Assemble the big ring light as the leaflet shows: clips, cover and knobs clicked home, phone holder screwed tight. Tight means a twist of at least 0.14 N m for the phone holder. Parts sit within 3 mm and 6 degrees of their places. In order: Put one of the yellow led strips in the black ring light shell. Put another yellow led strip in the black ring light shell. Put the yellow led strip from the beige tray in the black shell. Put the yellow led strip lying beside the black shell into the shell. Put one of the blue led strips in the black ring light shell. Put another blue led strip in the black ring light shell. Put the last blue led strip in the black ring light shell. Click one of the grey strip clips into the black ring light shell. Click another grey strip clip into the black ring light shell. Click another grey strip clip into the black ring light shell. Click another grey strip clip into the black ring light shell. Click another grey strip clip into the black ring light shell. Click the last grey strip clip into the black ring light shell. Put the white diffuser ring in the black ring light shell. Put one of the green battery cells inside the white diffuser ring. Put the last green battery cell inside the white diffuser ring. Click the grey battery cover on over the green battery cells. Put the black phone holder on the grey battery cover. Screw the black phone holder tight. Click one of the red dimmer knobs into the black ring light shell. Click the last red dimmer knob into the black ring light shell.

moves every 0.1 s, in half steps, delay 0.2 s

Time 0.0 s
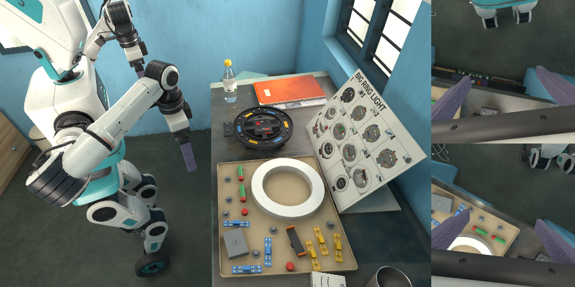C545 R459643380500600500463500593128e414591323 L420629451500600500463500593128e393577519

hold
R500494500 L500494500
R500480500e500482500 L500480500e500482500
R500464500e500464500 L500464500e500464500
R500456500e500456500 L500456500e500456500
R500456500e500456500 L500456500e500458500
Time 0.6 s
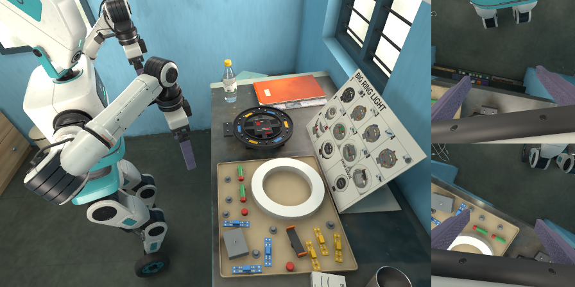C545 R460639380500600500463500593128e414590323 L420625451500600500463500593128e393576519

R500462500e500460500 L500462500e501460502
R500476500e501472498 L500478500e501470502
hold
hold
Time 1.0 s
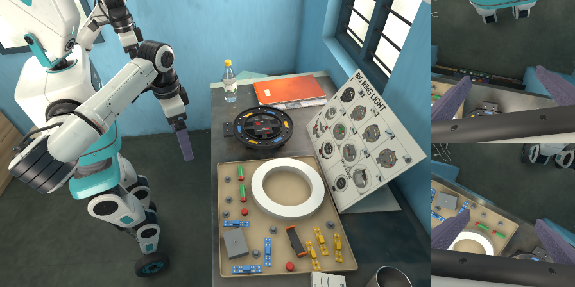C545 R459630380500600500463500593128e414580323 L420616451500600500463500593128e393566519

hold
hold
hold
L486498515500498500500
L468500533500494500500
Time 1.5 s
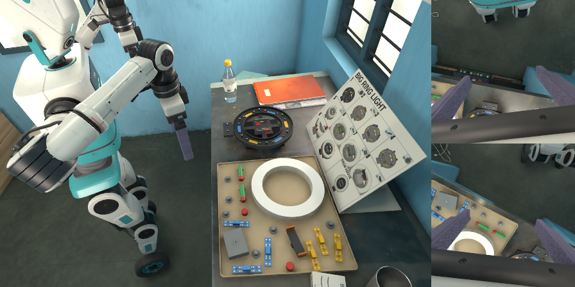C545 R459630380500600500463500593128e414579323 L420616451500600500463500593128e393565519

L449500553500490500500
L433498570500486500500
L422498582500484500500e440500585
L416500588501484502500e428504588
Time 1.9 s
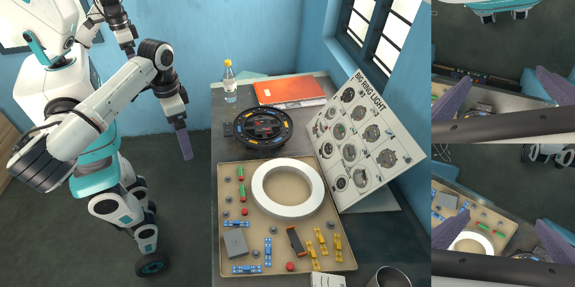C545 R460630380500600500463500593128e414579323 L414616457500600500459500591128e389565527

L412500589501482502500e421512586
L410500590501482502500e414520582
L410500591501482504500e408526578
L412498591501484504500e402534571
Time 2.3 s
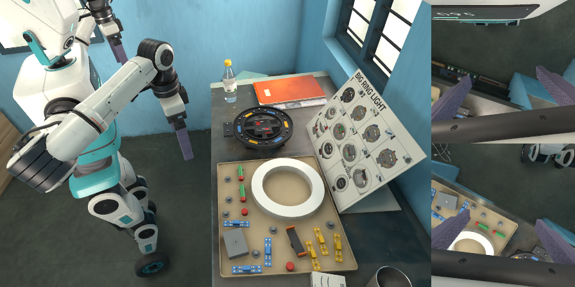C545 R459630380500600500463500593128e414579323 L396616476501600499448501585128e374566546

L419498585501484502500e403540560
L427500576501486502500e409542546
L442500559503490503500
L460500539503492503500
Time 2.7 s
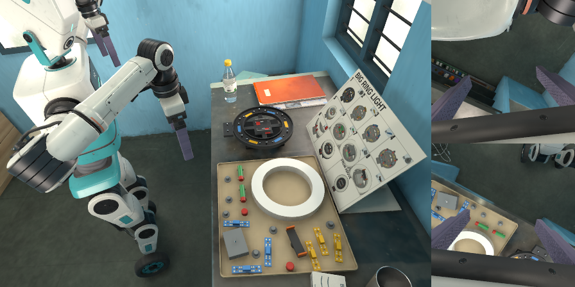C545 R459630380500600500463500593128e414579323 L377616495501600499437502578128e352574562

L479498521
hold
hold
hold
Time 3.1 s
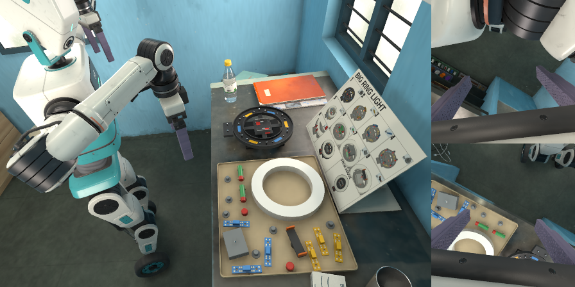C545 R459630380500600500463500593128e414579323 L368616504501600500433501574128e340580567

B503500498
B511500493
B523500485
B535499477
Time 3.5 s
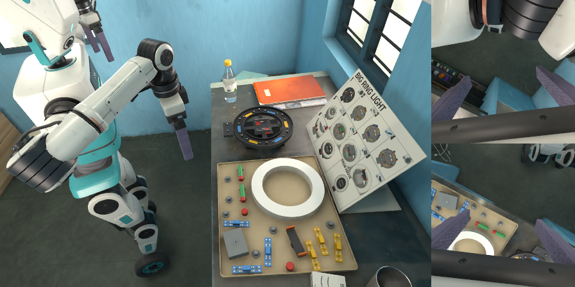C545 R460630380500600500463500593128e414579323 L368616504500600500433500574128e341580567

B546499471
R502502499 B554498466
B559498461
B562498459
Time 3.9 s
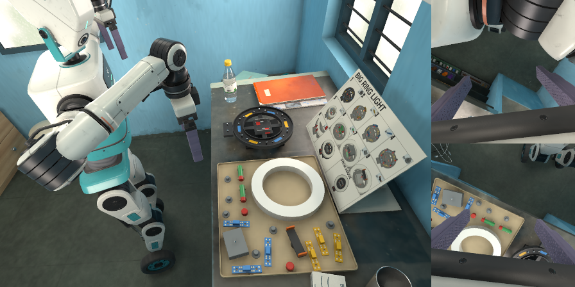C545 R469630377500600500469500595128e420579323 L386616508500600500438500578128e363580572

L502500499 B563498459
B562497460
B558497462
B552498466
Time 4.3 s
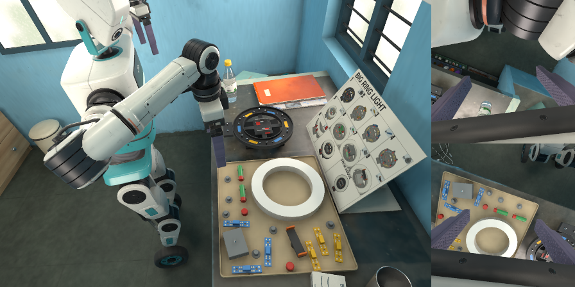C545 R487630371500600500481500598128e431579323 L420616511500600500448500585128e405580577

B543499471
B533500478
B521500486
R498498501 B509500494
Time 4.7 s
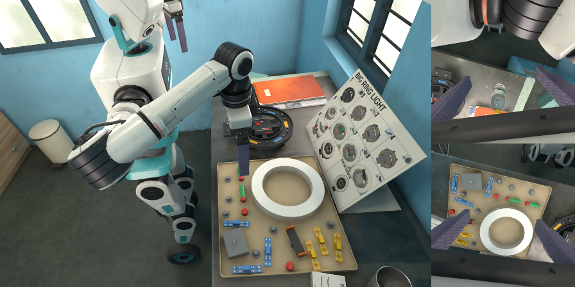C545 R502630364500600500492500600128e441579322 L450616510499600500457500590128e442580577

hold
hold
hold
R502502499
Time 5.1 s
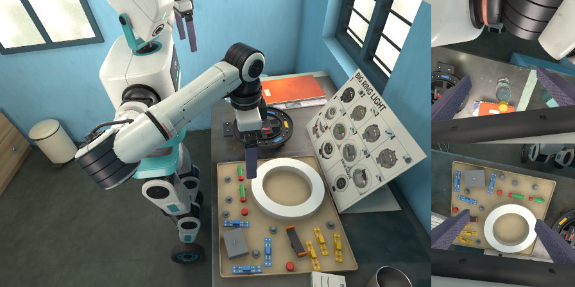C545 R505630362500600500494500600128e444579322 L457616509500600500459500591128e451580577

hold
hold
hold
hold
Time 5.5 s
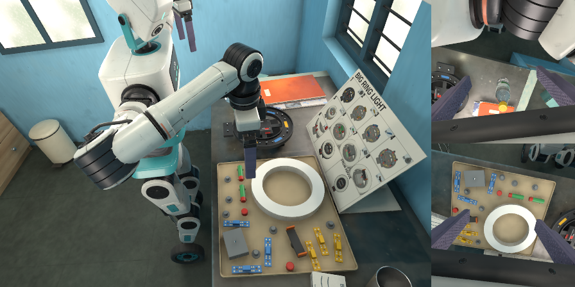C545 R505630362500600500494500600128e443579322 L457616509500600500459500591128e451580577

R500500497502504499500
R501500492502508499500
R502502486504510499500e489506495
R503504483506514498500e487508495
R504504478506520498500e485512493
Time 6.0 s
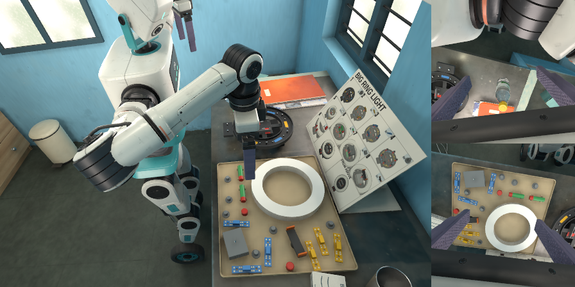C545 R505630361500600501498499600128e443580321 L457616509500600500459500591128e451580577

R504504475507522500500e484514491
R505506472509526499500e483520490
R505510469512528499500e482526488
R505514469514530500500e482528488
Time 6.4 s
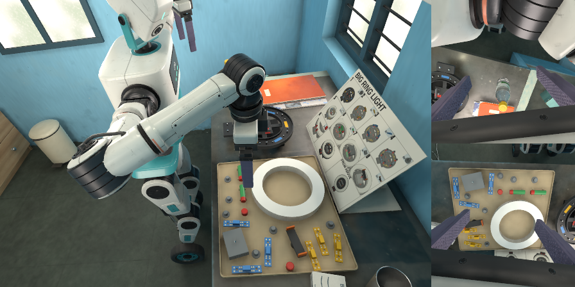C545 R506631356502600507513493599128e440582320 L457616509500600500459500591128e451580577

R505516469514532500500e482532488
R507520471516534501500e485534489
R510526473517534503500e490536490
R513530476518534505500e493542490
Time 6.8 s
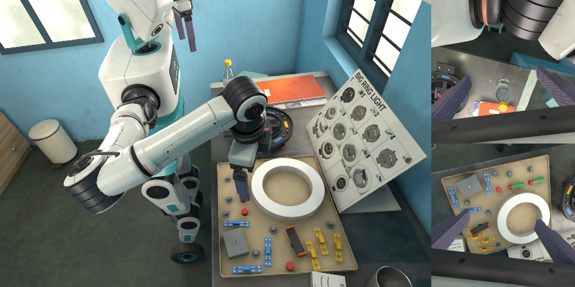C545 R507634349505598517536482592128e435589317 L457616509500600500459500591128e451580577

R515534480518534505500e499546491
R517536486517534507500e503544493
R520540493519532509500e511542495
R524542500520530511500e518544495
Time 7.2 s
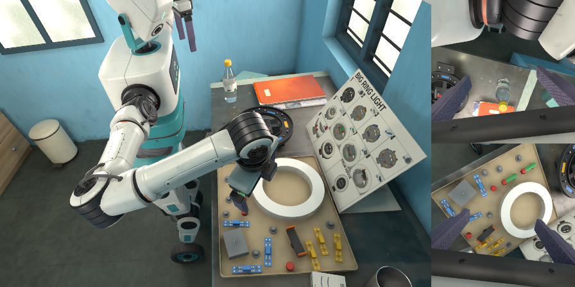C545 R510641344508595530559472575128e434599315 L457616509500600500459500591128e451580577

R529542504518526512500e526542499
R532542511514524512500e531542503
R534540517512524514500e535534505
R538536522510522515500e539526504
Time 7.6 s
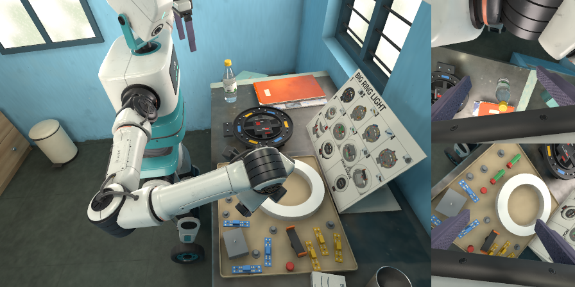C545 R516650344507591541577468556128e438608314 L457616509500600500459500591128e451580577

R539532524508520514500e543518506
R541528527503520515500e549514510
R541524527500518514500e552506512
R542520525498516514500e549498514
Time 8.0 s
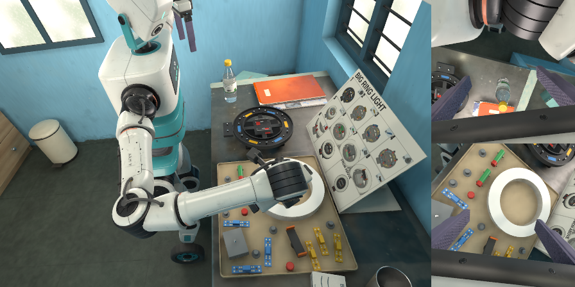C545 R524658350504588547588474540128e447615316 L457616509500600500459500591128e451580577

R539516521495514513500e550490516
R537510518489514512500e549484517
R538504512485514510500e546476517
R536500506484512509500e539470521
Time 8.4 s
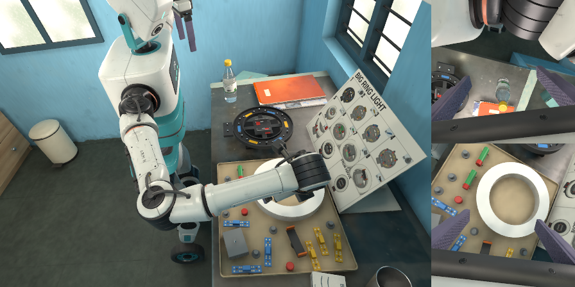C545 R533662355499590544594486530128e458615319 L457616509500600500459500591128e451580577

R533494501482512505500e535468519
R531490495481514504500e530466518
R528486490481512504500e528464519
R525482487480510502500e529462521
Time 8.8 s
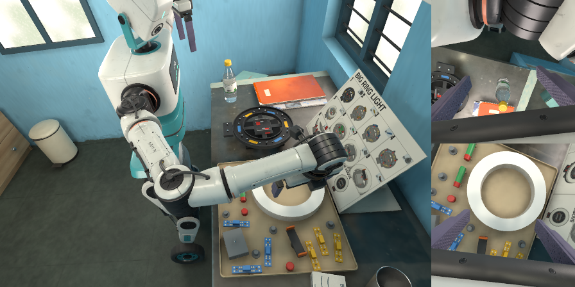C545 R541661356498595532598495522128e468609324 L457616509500600500459500591128e451579577

R523480484478510501500e520466518
R519478482478510501500e517466517
R516478481480510499500e514464517
R515478480482508498500e510468515
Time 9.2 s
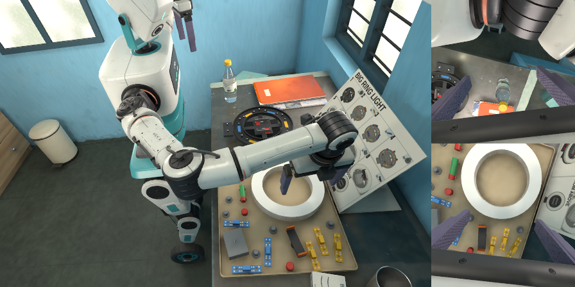C545 R546657353498599517599500513128e474601328 L457616509500600500459500591128e451580577

R512478482484506499500e509474513
R509480484487506499500e508478511
R508486487490506500500e504484509
R506490491494504499500e502488506
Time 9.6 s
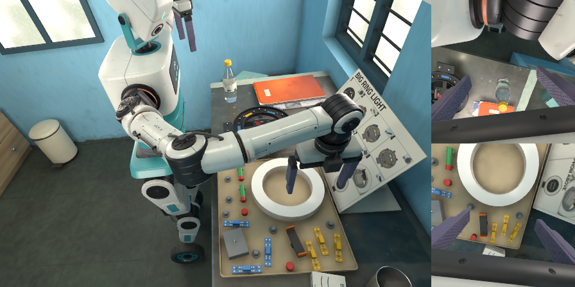C545 R549653349499600504600500508128e476594331 L457616509500600500459500591128e451580577

R502494496497502500500
R500498497497500500500
R500500500
hold
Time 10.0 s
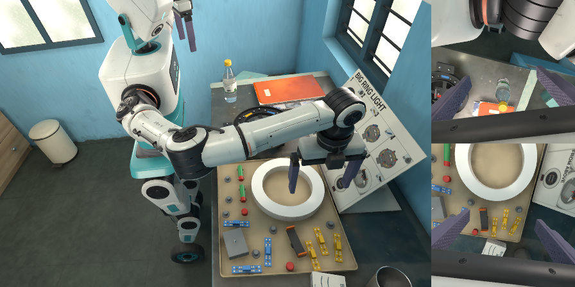C545 R550651347500600500600500505128e477591333 L457616509500600500459500591128e451580577

hold
R501508492500516500487
R504520485500534500462
R507538478502552499500
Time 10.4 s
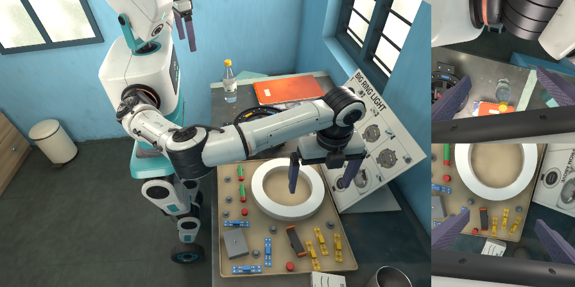C545 R550651347500600500600500504128e477591333 L457616509500600500459500591128e451580577

R507550475502564499460
R508558473500570500460
R508558473500570500460
R508558473500570500475
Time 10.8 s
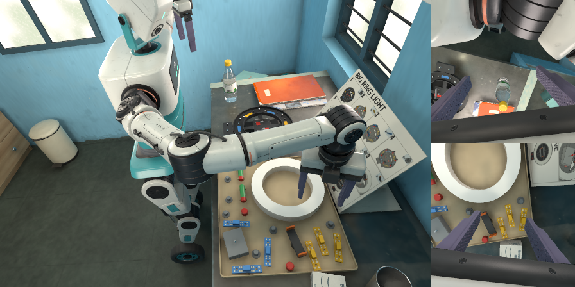C545 R552660342500600500593500462077e477594332 L457616509500600500459500591128e451580577

R508558473499570498480
R509558474499568498500e507514503
R508558473500570500500
R509556474500570500500
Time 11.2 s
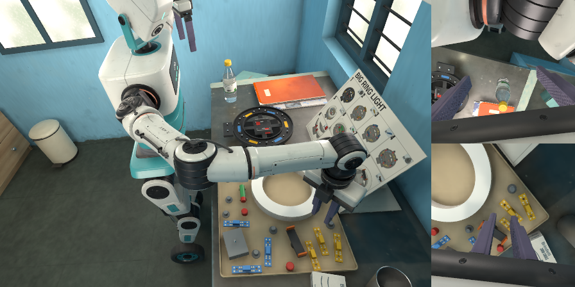C545 R553673336500600500560500420027e478599332 L457616509500600500459500591128e451580577

R508556477499566498500
R506552484499550498500
R503542490499530498500
R502524496499514498500
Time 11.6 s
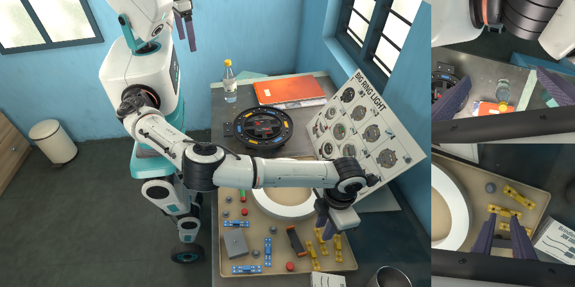C545 R555685331500600500514500401027e481603333 L457616509500600500459500591128e451580577

hold
hold
hold
R500512500502498499500
R500524500
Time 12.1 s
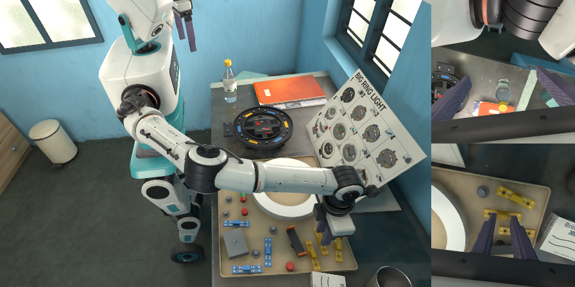C545 R555690330500600499504499400027e482606334 L457616509500600500459500591128e451580577

R498526501500498500500
R501520502
hold
R500504500
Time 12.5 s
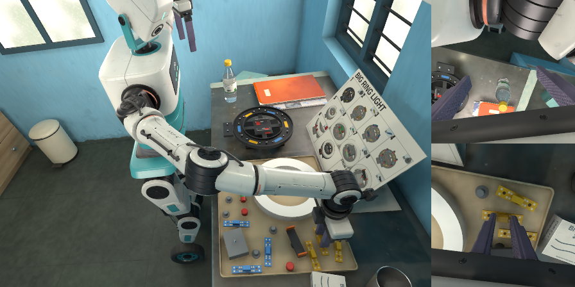C545 R555694330501600500505500400027e482607334 L457616509500600500459500591128e451580577

hold
R500500500500500500473
hold
hold
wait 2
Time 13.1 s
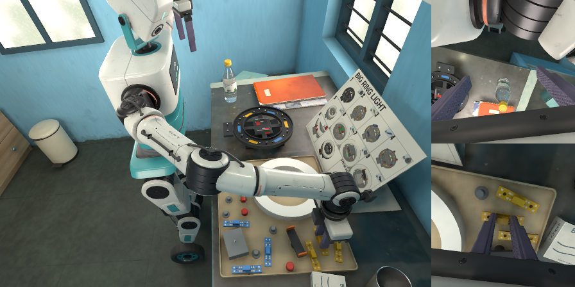C545 R555695330501600500505500400027e482608334 L457616509500600500459500591128e451580577

hold
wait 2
R500478500
R499456506
R498438528
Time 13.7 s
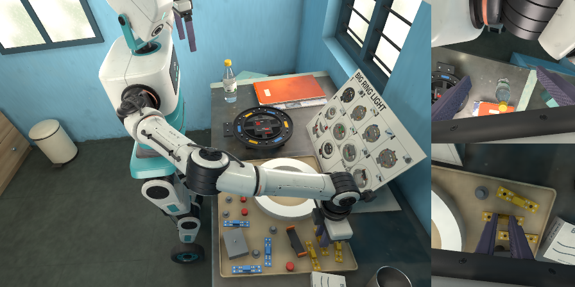C545 R555695330501600500505500400021e482608334 L457616509500600500459500591128e451580577

R497432558
R497448590e503462508
R497474614501502502500
R495490626
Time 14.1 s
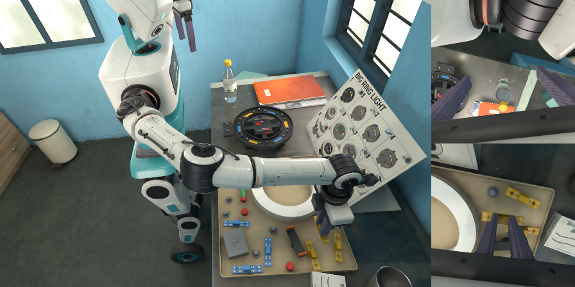C545 R555683337501600500505500400021e480602333 L457616509500600500459500591128e451580577

R495494626
R495496626
R496496627
R496496627e538484551
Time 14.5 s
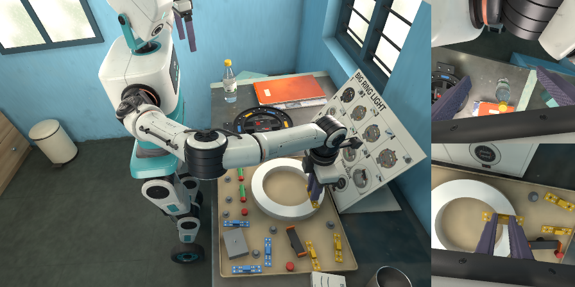C545 R554679363501600499504499400021e484597338 L457616509500600500459500591128e451580577

R495496626501502502500e539482558
R495496626
R495496626
R495496626502500499500
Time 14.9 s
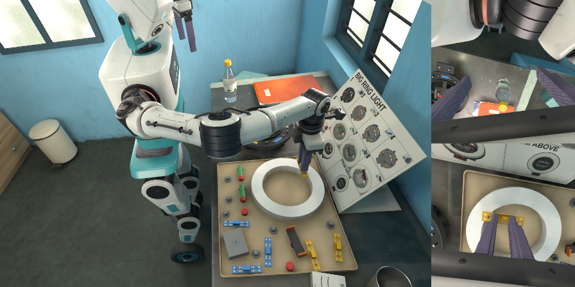C545 R553678391500600499504499400021e493594349 L457616509500600500459500591128e451580577

R495494626
R495496626502502499500
R497496624
R497496614
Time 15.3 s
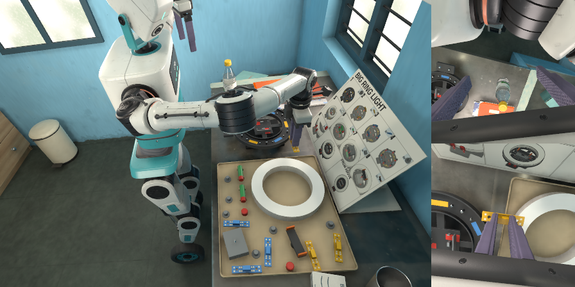C545 R552677418500600500503500400021e501593365 L457616509500600500459500591128e451580577

R496496598e512500580
R496498574e505496563
R499498547e504500544
R501498522e501504516
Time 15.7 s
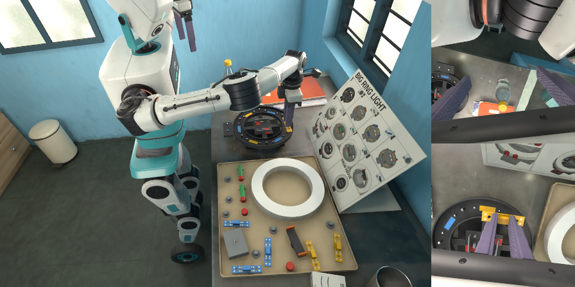C545 R550676444500600500502500400021e505594385 L457616509500600500459500591128e451580577

R500500507
hold
hold
R507506500
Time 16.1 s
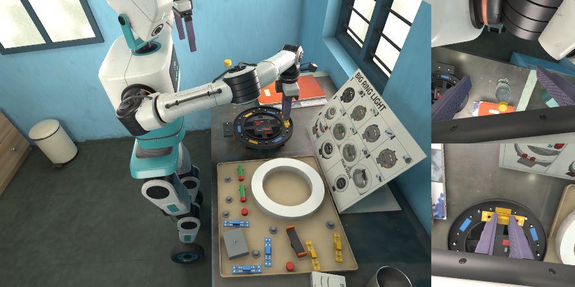C545 R550676450500600500502500400021e506594391 L457616509500600500459500591128e451580577

R512512499500502500500
R509520499
R504524499
R500522500
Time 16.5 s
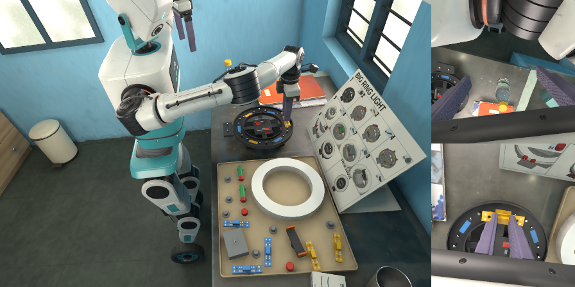C545 R551677450500600500502500400021e506596392 L457616509500600500459500591128e451580577

R501518502
R501516502
R500516500
hold
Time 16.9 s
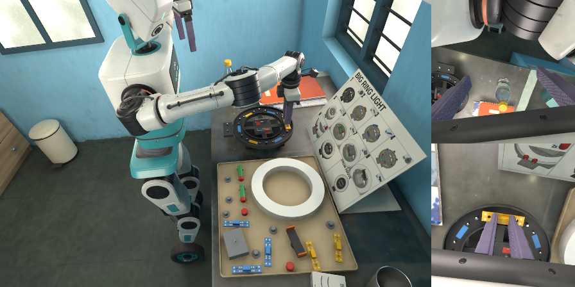C545 R552682450500600500501500400021e507598392 L457616509500600500459500591128e451580577

hold
R500502500498500501514
R500502500498500501505
hold
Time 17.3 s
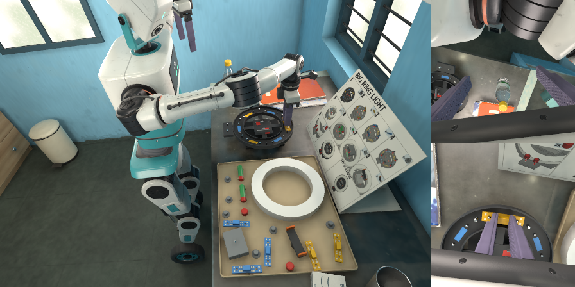C545 R552684450501600500502500400021e507599392 L457616509500600500459500591128e451580577

hold
R500502497500500500500
R500500500
hold
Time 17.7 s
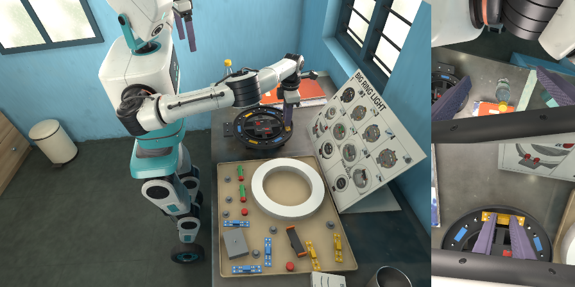C545 R552684450500600500502500400026e507599393 L457616509500600500459500591128e451580577

hold
hold
hold
R499480491
R499462478
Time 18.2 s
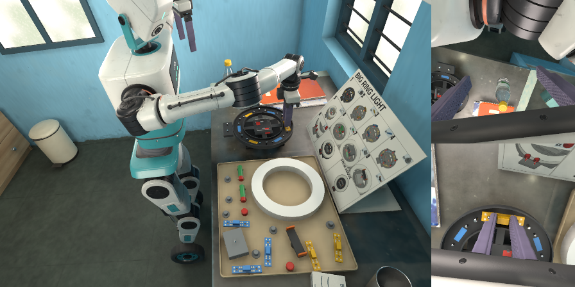C545 R552684450500600500502500400026e507599393 L457616509500600500459500591128e451580577

R499464442
R498478406
R495492381501498502500
R494502373
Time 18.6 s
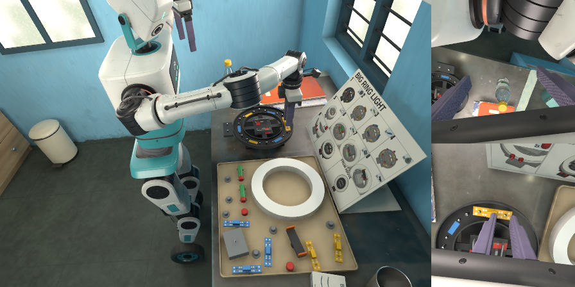C545 R552678441501600500502500400026e506595386 L457616509500600500459500591128e451580577

R492506371
R494504373498498501504e462494412
R495504371
R494506370498498501500
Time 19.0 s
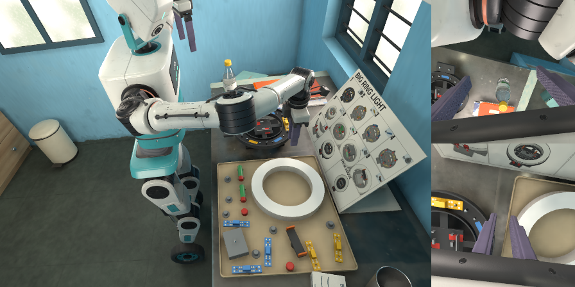C545 R551678414500600501503501400026e500594363 L457616509500600500459500591128e451580577

R494506370
R494504370498498501504
R494504370500498500497
R494504370e452508448
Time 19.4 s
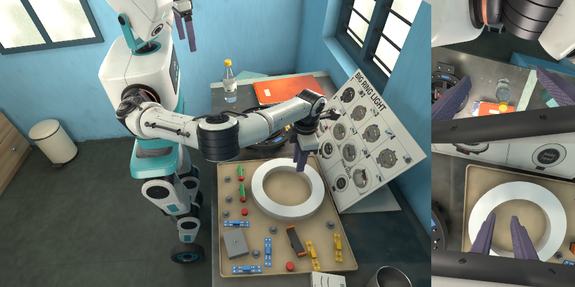C545 R550679385500600500504500400030e490595345 L457616509500600500459500591128e451580577

R494504370
R495504371497498500508
R495506371
R494506373
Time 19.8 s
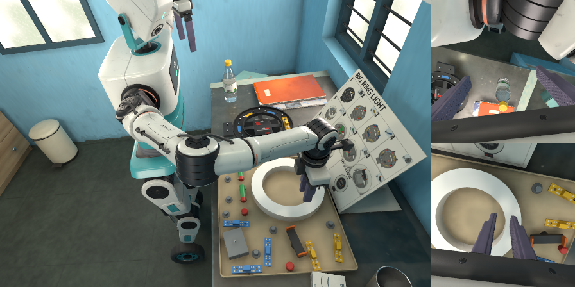C545 R548680356500600501505501400027e479598333 L457616509500600500459500591128e451580577

R495504381
R495504396498498501500
R498502423
R499502450
